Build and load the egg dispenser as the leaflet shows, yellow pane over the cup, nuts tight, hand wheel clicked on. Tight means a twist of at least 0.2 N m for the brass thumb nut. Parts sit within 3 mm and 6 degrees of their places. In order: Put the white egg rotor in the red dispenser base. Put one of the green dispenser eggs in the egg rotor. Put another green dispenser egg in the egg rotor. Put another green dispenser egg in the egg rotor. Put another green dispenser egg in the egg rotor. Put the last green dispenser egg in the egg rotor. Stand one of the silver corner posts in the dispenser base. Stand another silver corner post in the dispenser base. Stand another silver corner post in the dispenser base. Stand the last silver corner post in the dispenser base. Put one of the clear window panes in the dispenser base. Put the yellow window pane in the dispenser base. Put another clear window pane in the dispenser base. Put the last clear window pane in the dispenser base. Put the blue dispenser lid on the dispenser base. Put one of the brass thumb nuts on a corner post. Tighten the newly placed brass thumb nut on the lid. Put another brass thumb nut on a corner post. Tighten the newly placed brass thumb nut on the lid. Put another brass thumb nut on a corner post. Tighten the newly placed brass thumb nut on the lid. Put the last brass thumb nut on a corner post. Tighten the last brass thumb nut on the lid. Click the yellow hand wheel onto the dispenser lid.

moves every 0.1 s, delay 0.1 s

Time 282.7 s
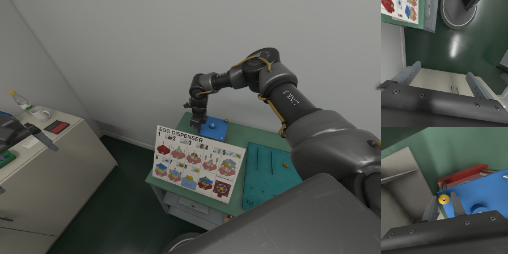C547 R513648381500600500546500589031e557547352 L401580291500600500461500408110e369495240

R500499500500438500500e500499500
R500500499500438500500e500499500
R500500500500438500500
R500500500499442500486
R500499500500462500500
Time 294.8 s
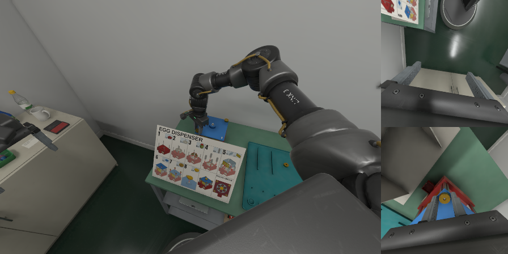C547 R513648381500600500436500577032e556545352 L401580291500600500461500408110e369495240

R500500500
hold
hold
R501500499499501500492
hold
hold
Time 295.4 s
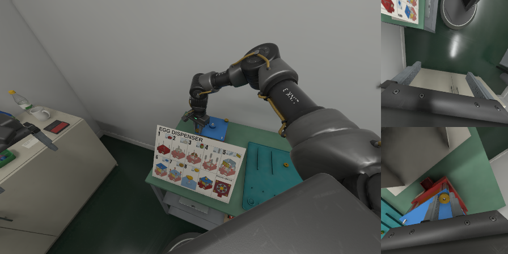C547 R513648381500600500426500567025e556544352 L401580291500600500461500408110e369495240

R500500499500523500500
R500500499500546500500
R500500499500560500500
R500500500500561500500
R500500500500561500500
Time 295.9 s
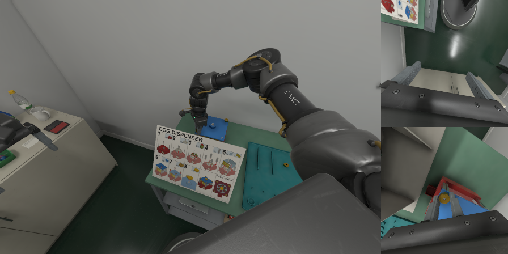C547 R513648381500600500476500597025e558547352 L401580291500600500461500408110e369495240

R500500500500561500500
R500500500500560500500
R500500500500561500500
R500500501500562500500e503510499
R500500501500561500500e501503499
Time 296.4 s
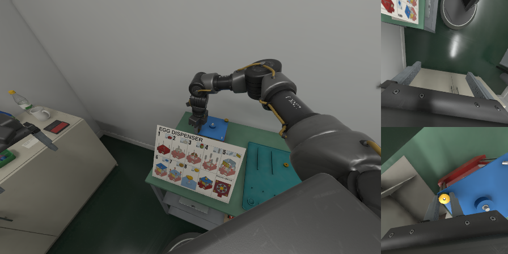C547 R513648381500600500571500570025e560554352 L401580291500600500461500408110e369495240

R500500501500561500500
R501500501500561500500e500499501
R501500501500561500500e501498500
R501500501501561500500e500497501
R501500501501562499500e500499499
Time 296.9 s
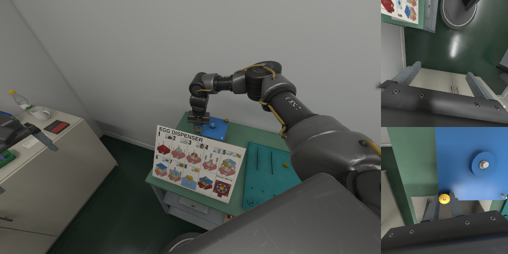C547 R513648381499600500597500475025e561555352 L401580291500600500461500408110e369495240

R501500500500561500500e499500501
R501500500500561500500e499498500
R501500500500561500500
R500500500500561500500e500502500
R500500500500562500500e500502500
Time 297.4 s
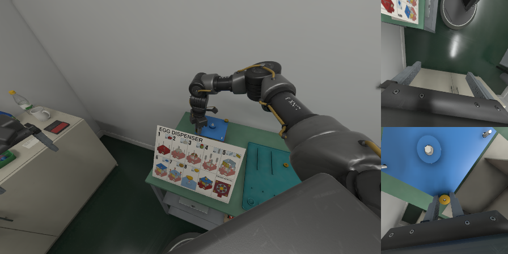C547 R513648381500600500529500404026e561555352 L401580291500600500461500408110e369495240

R500500500500562500500e499498500
R499499500500561500500e499499500
R500500500500562500500e500499500
R500500501500558500500e500501500
R500500501500539500500
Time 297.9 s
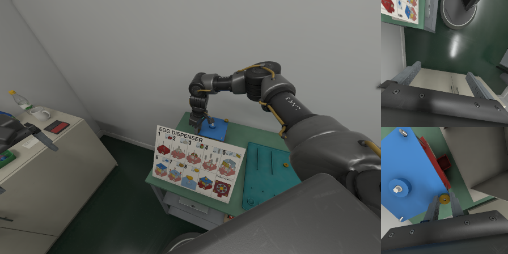C547 R513649381500600500433500426026e561556352 L401580291500600500461500408110e369495240

R501500501500517500500
R501500500500504500504
hold
hold
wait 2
R501500500500515500500
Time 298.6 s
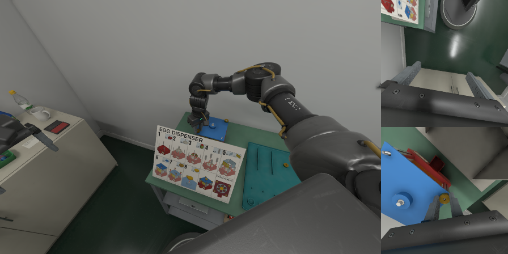C547 R513649381500600500417500444024e561556352 L401580291500600500461500408110e369495240

R501500500500527500500e501502500
R501500500500524500500
hold
R501500501501503500500
hold
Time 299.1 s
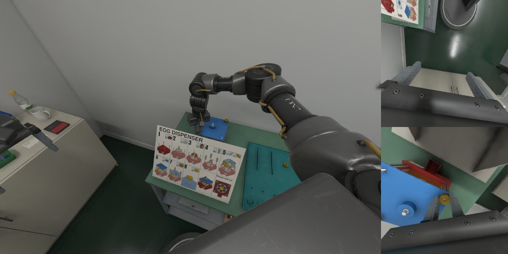C547 R513648381500600499406500467025e561557352 L401580291500600500461500408110e369495240

hold
R501500501500501500500
R501500501500501500510
R501500501500501500509
hold
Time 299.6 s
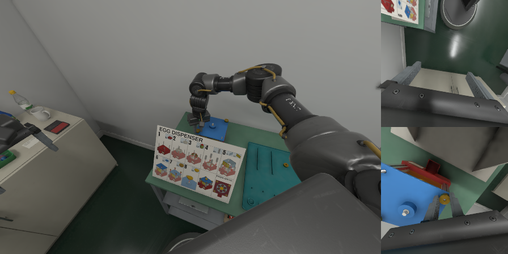C547 R513648381500600500405500468025e562557352 L401580291500600500461500408110e369495240

hold
R499499500500487500500
R499499500500465500500
R499499500500447500500
R500500500500440500500e496488500
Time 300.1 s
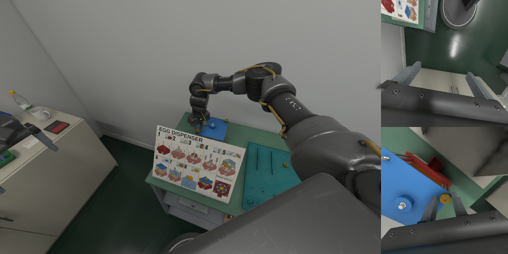C547 R513648381500600500418500443034e561556352 L401580291500600500461500408110e369495240

R500500500500439500500
R500500500500438500500
R500500499500451500500
R500499500500473500500e496490500
hold
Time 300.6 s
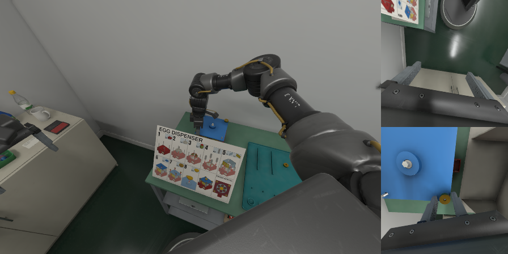C547 R513649381500600500498500400034e559551352 L401580291500600500461500408110e369495240

hold
R501500499500500500500
hold
hold
R500494500
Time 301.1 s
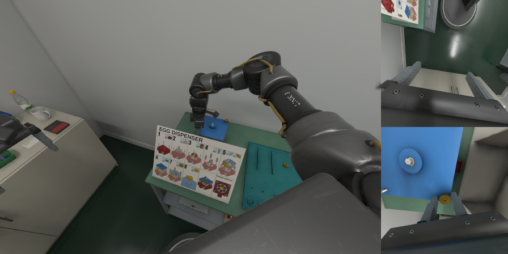C547 R513648381500600500501500400034e559549352 L401580291500600500461500408110e369495240

R502488499
R512480495
R525478491
R540485486
R550496483
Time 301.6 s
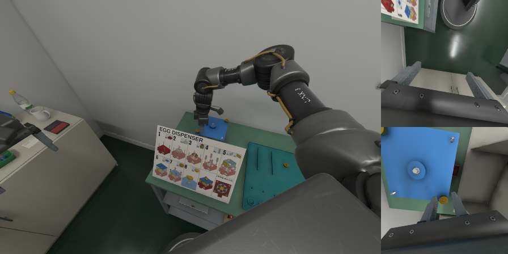C547 R520641379500600500501500400034e565545352 L401580291500600500461500408110e369495240

R556503480
R555504480
R554505480
R553506480
R554508480e550502479
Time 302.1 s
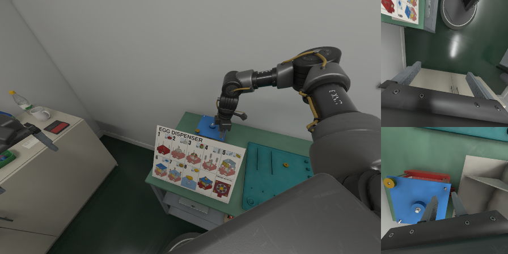C547 R546642369500600500501500400034e591544346 L401580291500600500461500408110e369495240

R554511480
R554514481e548512474
R553515481e548516471
R553517481
R553517481
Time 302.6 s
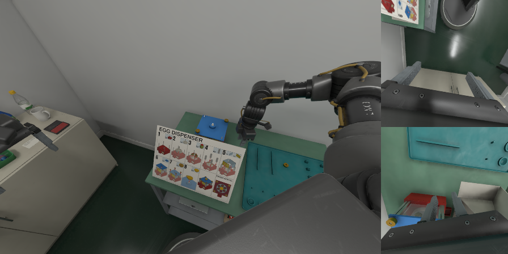C547 R572648360500600500501500400034e615548334 L401580291500600500461500408110e369495240

R553517481
R552516480
R552517480
R553516481
R553516481
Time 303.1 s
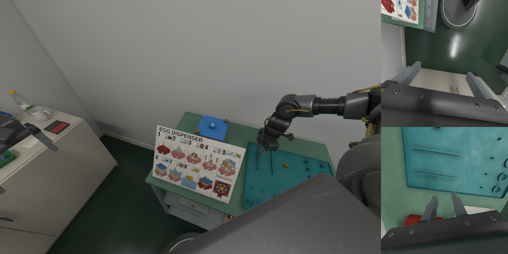C547 R597657350500600500501500400034e633553318 L401580291500600500461500408110e369495240

R551517482
R545519484
R537521486
R523520491
R511517496
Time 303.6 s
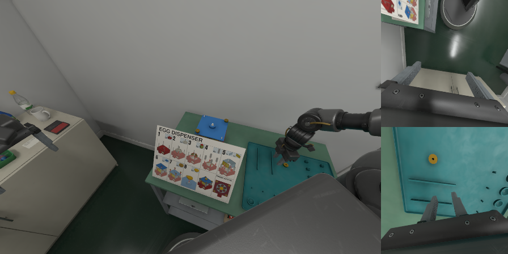C547 R619666342500600500501500400034e643556303 L401580291500600500461500408110e369495240

R502509500
hold
hold
hold
R500500500 B500500501
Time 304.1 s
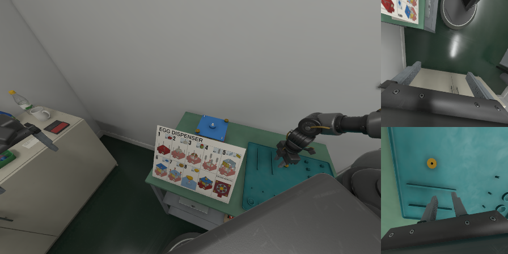C547 R621669342500600500501500400034e643557303 L401580291500600500461500408110e369495240

B500500511
B500500527
R498499501 B500500542
L497501498 B500500544
B500500533
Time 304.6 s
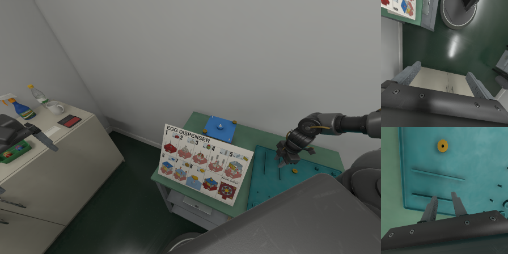C547 R620670342500600500501500400034e644557301 L401580291500600500461500408110e369495242

L499500499
R503501499 L503499501
hold
hold
hold
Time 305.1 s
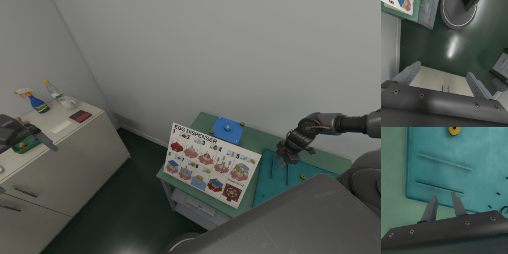C547 R620670342500600500501500400034e642557304 L401580291500600500461500408110e368495240

hold
hold
hold
hold
hold
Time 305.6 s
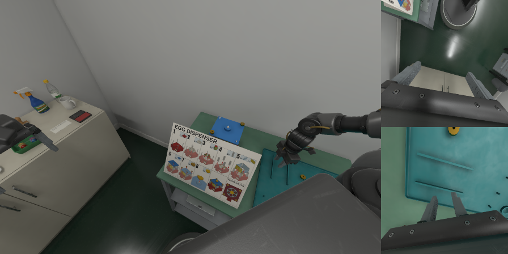C547 R621669342500600500501500400034e643557304 L401580291500600500461500408110e369495240

hold
R501499499500498500503
R504499498500495500500
R510500496500490500500
R515500494500485500500
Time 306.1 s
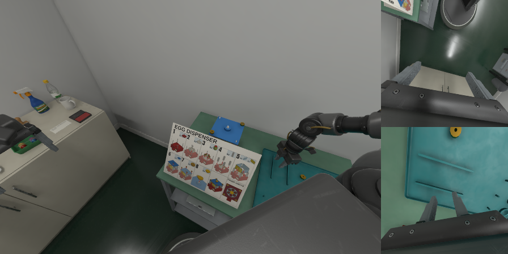C547 R622669341500600500503500400037e643557303 L401580291500600500461500408110e369495240

R519500493500481500500
R520500493500480500500
R520500493500479500500
R521499492500479500500
R520499492500479500500
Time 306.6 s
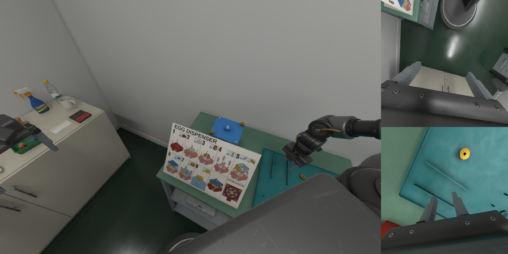C547 R631669338500600500537500407037e646556298 L401580291500600500461500408110e369495240

R520499492500479500500
R521500493500479500500
R521500493500479500500
R521500493500479500500
R520499492500479500500
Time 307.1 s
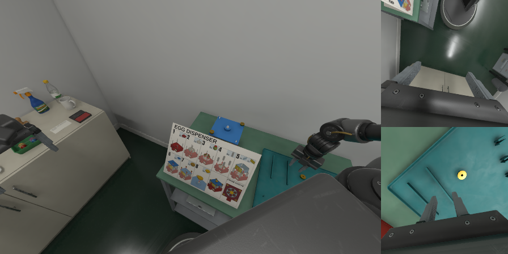C547 R641669334500600500567500426037e648556292 L401580291500600500461500408110e369495240

R520499492501480500500
R520500492501480500500
R519500493500479500500
R517501494500479500500
R516504495500482500500
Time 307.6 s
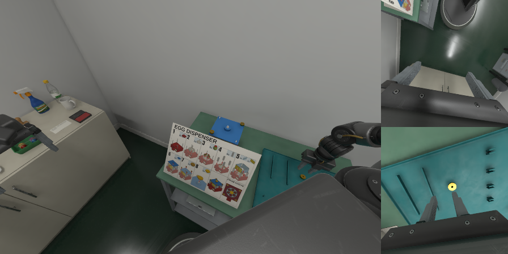C547 R651669330500600500589500454037e650555288 L401580291500600500461500408110e369495240

R514508495500486500500
R510512496500492499500
R505514498
R502510499500499500500
hold
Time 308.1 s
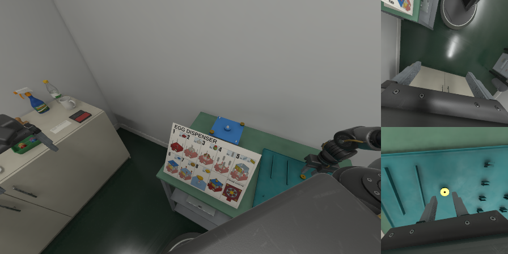C547 R656674329500600500595500469037e649555290 L401580291500600500461500408110e369495240

hold
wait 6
R499500500
hold
hold
hold
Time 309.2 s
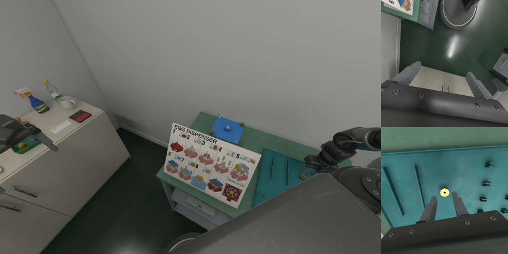C547 R656675329500600500595500470037e649556291 L401580291500600500461500408110e369495240

R500505500
R499511500
R499519499
R499523499
R499521499
R500515499
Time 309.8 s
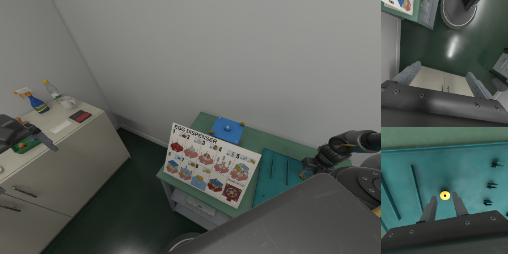C547 R655681328500600500595500470037e646558296 L401580291500600500461500408110e369495240

R500508499
hold
hold
R500499500500500500480
hold
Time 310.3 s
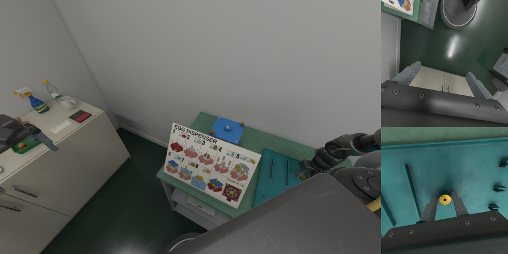C547 R655685328500600500595500470037e644560299 L401580291500600500461500408110e369495240

hold
hold
hold
hold
hold
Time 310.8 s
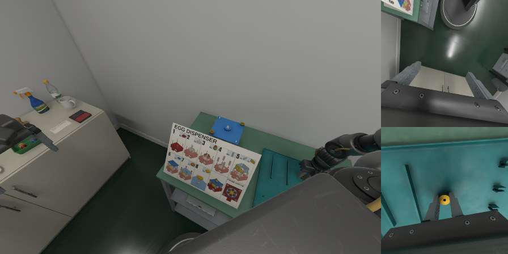C547 R655685328500600500595500470024e644560299 L401580291500600500461500408110e369495240

hold
R497496502500498500500
R493490505500495500500
R485481512501491500500
R477473517500488500500
R473473520500485500500
R472477521500483500500
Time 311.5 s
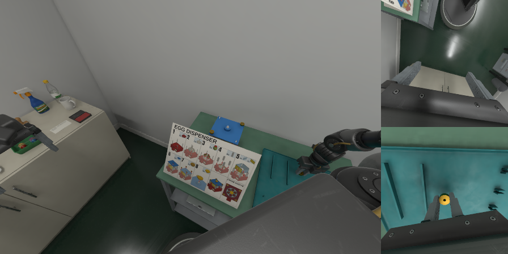C547 R650679332500600501598500480024e646558296 L401580291500600500461500408110e369495240

R471481522500481500500
R469482524500480500500
R466482526500480500500
R463482528499479500500
R462481529499479500500
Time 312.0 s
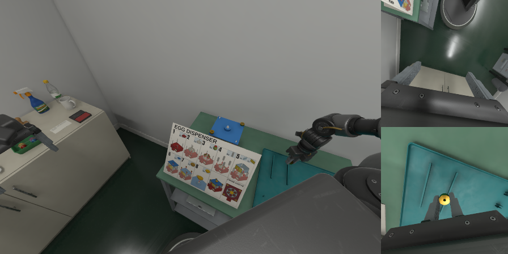C547 R635669343500600501599500512024e645556299 L401580291500600500461500408110e369495240

R461481529500479500500
R461481529500480500500
R462481529500480500500
R462480530500480500500
R462480529500479500500e479501527
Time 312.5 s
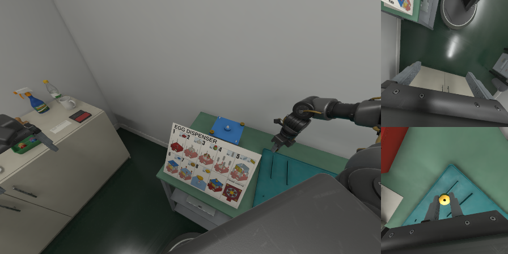C547 R617659358500600500589500545024e638557311 L401580291500600500461500408110e369495240

R462481528500479500500e477499529
R462482528500479500500
R461480530500480500500
R461480529500480500500
R464482527500480500500
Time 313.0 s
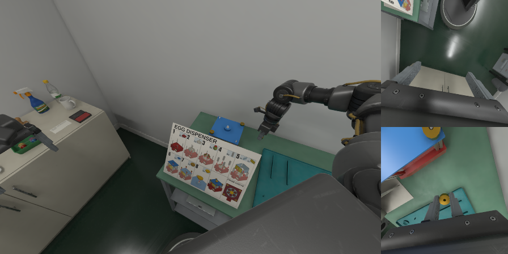C547 R598650372500600500568500574024e626555325 L401580291500600500461500408110e369495240

R466484526500479500500
R463484528500479500500
R459484531500480500500e458486529
R457485532500480500500e452483528
R459486532501480499500e452484525
